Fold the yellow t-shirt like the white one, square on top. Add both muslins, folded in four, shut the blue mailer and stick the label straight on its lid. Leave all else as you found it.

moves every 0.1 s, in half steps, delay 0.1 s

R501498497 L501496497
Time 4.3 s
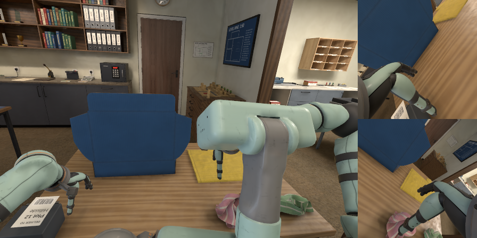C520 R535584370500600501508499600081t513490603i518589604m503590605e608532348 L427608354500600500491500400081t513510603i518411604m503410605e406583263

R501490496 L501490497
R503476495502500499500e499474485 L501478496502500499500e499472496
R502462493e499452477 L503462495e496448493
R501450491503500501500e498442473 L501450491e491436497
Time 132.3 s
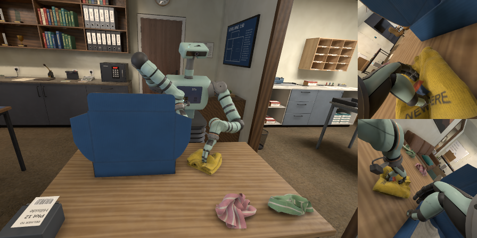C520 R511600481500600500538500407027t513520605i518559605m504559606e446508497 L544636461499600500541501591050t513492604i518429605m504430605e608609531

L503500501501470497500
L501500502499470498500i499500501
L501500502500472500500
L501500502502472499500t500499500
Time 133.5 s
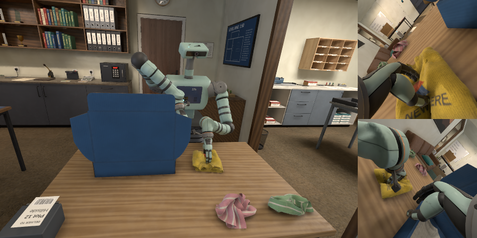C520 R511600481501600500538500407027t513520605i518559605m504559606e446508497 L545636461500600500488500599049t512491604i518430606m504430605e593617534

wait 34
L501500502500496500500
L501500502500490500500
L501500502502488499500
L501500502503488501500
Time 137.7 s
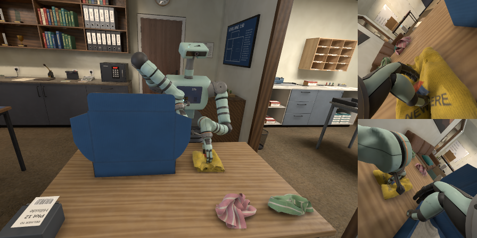C520 R511600481501600500538500407027t513520605i518559605m504559606e446508497 L545636461500600500476500597048t512491604i518430606m504430606e588618535

L501498502502488499500
L501500502500490500500
L501500502500492500500
hold
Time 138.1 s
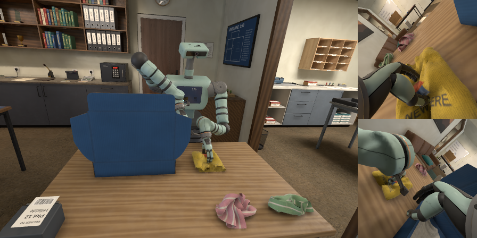C520 R511600480501600500538500407027t513520605i518559605m504559606e446508497 L545636461500600500468500595048t512491604i518430606m504431606e585619535

hold
hold
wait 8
L501484502e505492490
L501468502e510486478
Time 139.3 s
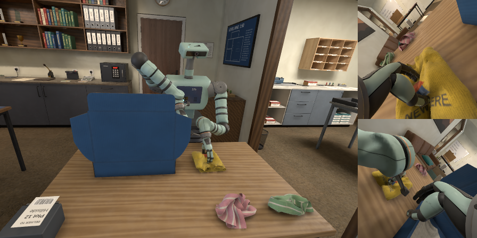C520 R511600481501600500538500407027t513520605i518559605m504559606e446508497 L545635461500600500467500594048t512491604i518430606m504431606e584619535

L501452502e509480470
L503440501t501503501i500499500m499497500e510474467
L503444501500508500500t501508501i500493500m499491500e517472469
L503454501500518500500t500512500i500489499m500487499e522478476
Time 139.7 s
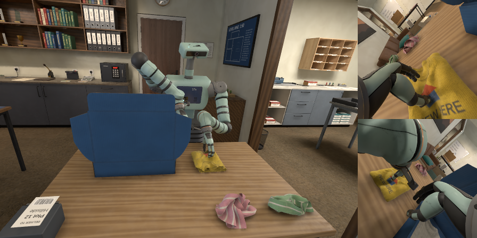C520 R511600480501600500538500407027t513520605i518559605m504559606e446508497 L545625461500600500467500595050t512492604i517429606m504430606e586615530

L508464504500526500500m500490500e530484484
L514468504500532500500e541484489
L520468504500534500500i500498500m500498500e546482493
L523470505501534502500
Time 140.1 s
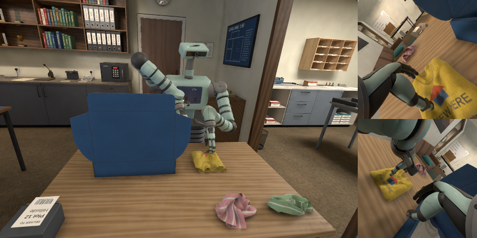C520 R511600480501600500538500407027t513520605i518559605m504559606e446508497 L547618461500600500488500599071t512502604i517419605m503419606e593611526

L527474506501534502500
L530476507500534500500
L530478507500534500500
L529480505500536500500
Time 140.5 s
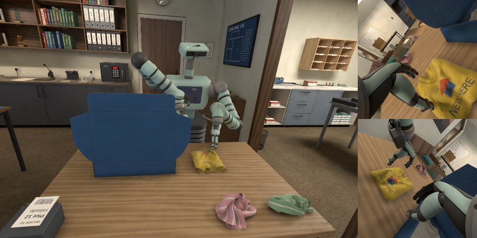C520 R512600481501600500538500407027t513520605i518559605m504559606e446508497 L553613462500600500514500599072t512503604i517418605m503418605e603608527

L529480505500534500500
L527482506500534500500
L525486504500534500500
L520488504500534500500
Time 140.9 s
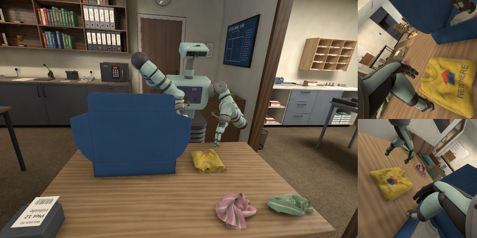C520 R512600480501600500538500407027t513520605i518559605m504559606e446508497 L559609463500600500540500592072t512503604i517418605m503418605e612604529

L516488505500534500500
L514490504500534500500
L511492503500534500500
L509492503502534499500e503494495
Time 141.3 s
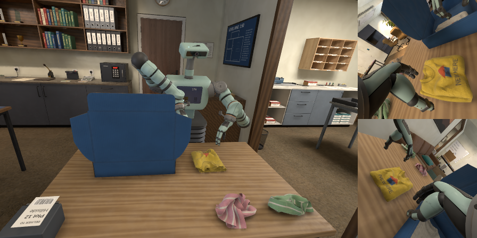C520 R512600481500600500538500407027t513520605i518559605m504559606e446508497 L563607464500600500562500578072t512503604i517418605m503418605e617602530

L509490503500536500500
L509492503500536500500
L509492503500534500500
L508492504500534500500
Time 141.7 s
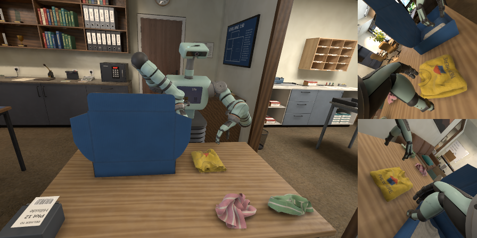C520 R512600480500600500538500407027t513520605i518559605m504559606e446508497 L565606464500600500581500558072t512503604i517418605m503418605e618600529

L505494503500534500500
L505496503500532500500
L503496503500526500500
L501496502500520500500e490496489
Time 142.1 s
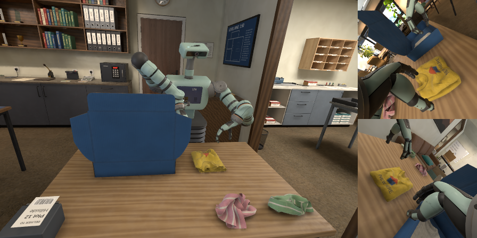C520 R512600480500600500538500407027t513520605i518559605m504559606e446508497 L567606464499600500593500537072t512503604i517418605m503418605e619597527

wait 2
L499496503500500500500
hold
L501498502
R499498504502500499500
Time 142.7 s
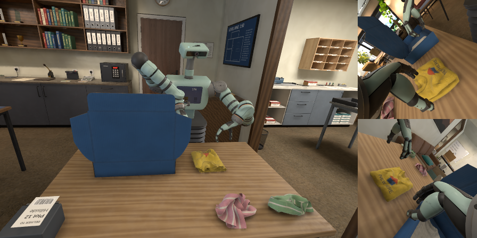C520 R512600481500600500538500407027t513520605i518559605m504559606e446508497 L567605464499600500595501530072t512503604i517418605m503418605e618596526

R499502509506504500500
R499506515512508498500
R501510523519512494500
R501514529527516493500
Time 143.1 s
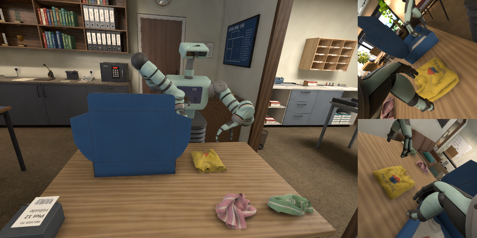C520 R512602483502600507534506406027t513520605i518559605m504559606e446508497 L567606464499600500595501530072t512503604i517418605m503418605e618596526

R502516537533522491500e497516492
R507516546539526489500e497518491
R514514554547530489500e496522489 L499496503
R518508559553534487500e492528488
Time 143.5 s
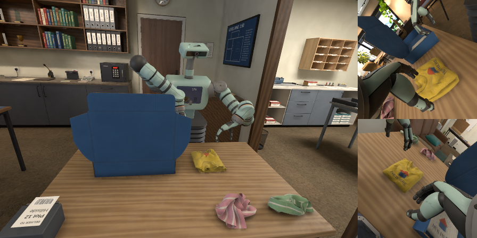C520 R513605492512594532518530406027t513520605i518559605m504559606e444512495 L567606464499600500595501530072t512503604i517418605m503418605e618596526

R523502564556540484500e485528488
R530492564561544482500e484532489
R538482563568548482500e485536488
R547472558572554481500e485538488
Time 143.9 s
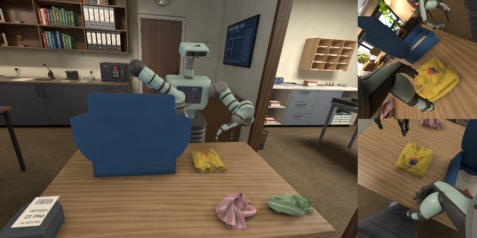C520 R520605507537570561497567426027t513520605i518559605m504559606e442518493 L567606464499600500595501530072t512503604i517418605m503418605e618596526

R552460548576558481500e484542489
R556448534578562482500e478544490
R557440519580566482500e478546490
R557438500583568483500e479546492
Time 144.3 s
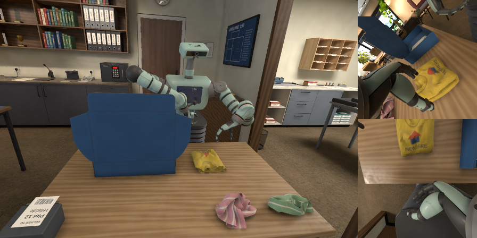C520 R533594516573525563485597479027t513520605i518559605m504559606e439525490 L567606464499600500595501530072t512503604i517418605m503418605e618596526

R554436478588572486500e475552494
R546438460589572489500e473554496
R536448444590572491500e474552498
R527456428590574493500e479548501
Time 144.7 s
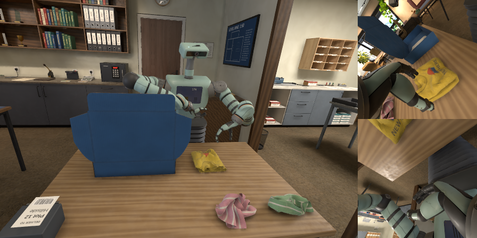C520 R545580509598489519501588547027t513520605i518559605m504559606e435534489 L567606464499600500595501530072t512503604i517418605m503418605e618597526

R518468414592574497500e475550502
R505480401593576501500e476550504
R491490396592578503500
R475504399592580505500e477542508
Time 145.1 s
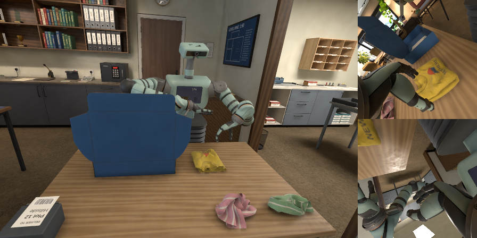C520 R549575487590499456541540582027t513520605i518559605m504559606e430543489 L567606464499600500595501530072t512503604i517418605m503418605e618596526

R461516408592578510500e478542509
R449526422592576512500e478538509
R439530444589572513500e480532511
R434532465585564514500e485530511
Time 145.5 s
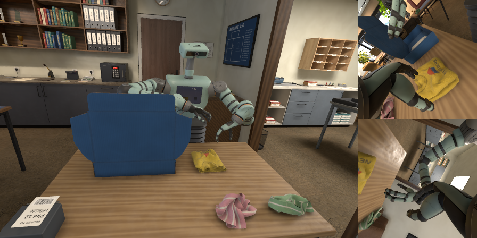C520 R539581467552548429582494556027t513520605i518559605m504559606e426551491 L567606464499600500595501530072t512503604i517418605m503418605e618596526

R434528486579556516500e485526511
R438526504573548516500e486522509
R442520515566542516500e488520508
R446514522559534514500e488518508
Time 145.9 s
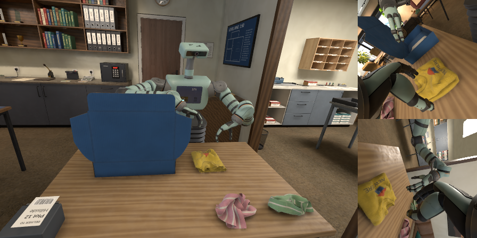C520 R524589465519587455598484511027t513520605i518559605m504559606e421556494 L567606464499600500595501530072t512503604i517418605m503418605e618596526

R454508526551528513500e490514508
R461502528542522511500e494512506
R468498525535516510500e496510506
R476498523526512508500e497508503
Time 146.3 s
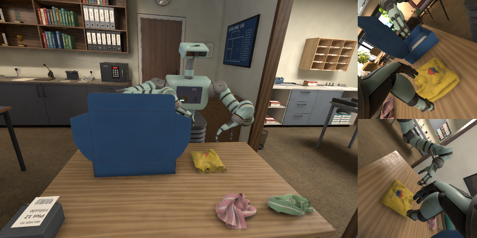C520 R513591471505599487599494487027t513520605i518559605m504559606e418560496 L567605464499600500595501530072t512503604i517418605m503418605e618596526

R482498516519508506500e499506503
R489496510512504504500e500504500
R496496506
hold
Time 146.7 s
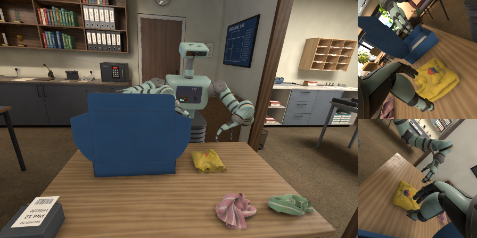C520 R510591474500600500598500482027t513520605i518559605m504559606e417561497 L567606464499600500595501530072t512503604i517418605m503418605e618596526

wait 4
R501498502
hold
hold
R509502495499498498500t500499500i500501500m500501500 L498502501501504502500t500498500i500501500m500501500
R516508486501494496500t500495500i500505500m500505500 L496508499499506504500t500492500i500507500m500507500
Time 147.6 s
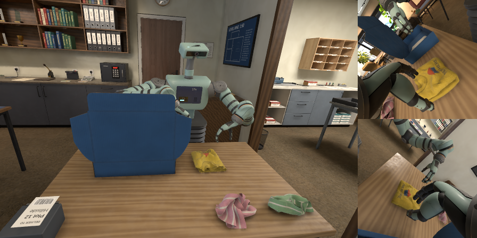C520 R510591474500600500598500482027t513520605i518559605m504559606e418561497 L567606464499600500595501530072t512503604i517418605m503418605e618597526

R523514475500490494500 L495516497498508507500t500487500i500512500m500512500
R528520470499486492500 L494520496497512509500t500487500i500512500m500512500
R528524470499484492500 L494522496497514511500t500489500i500512500m500512500
R527526472497486492500 L494524496497514511500t501492500i500505500m500502500
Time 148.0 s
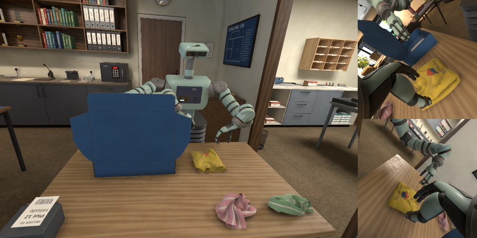C520 R515595469504600501599496489035t512516605i518564605m504564606e422566495 L565609463494600499597506524051t512492604i517429605m503428605e616599526

R525528475497486491500 L495522497497512511500t500499500i500501500m500501500
R524530477499486490500 L496522499497512509500t500498500i500502500m500502500
R523530480499486490500 L494524502497508505500t501486498i500511499m500507499
R522532482497486492500 L494524502t500499500i500502500m500502500
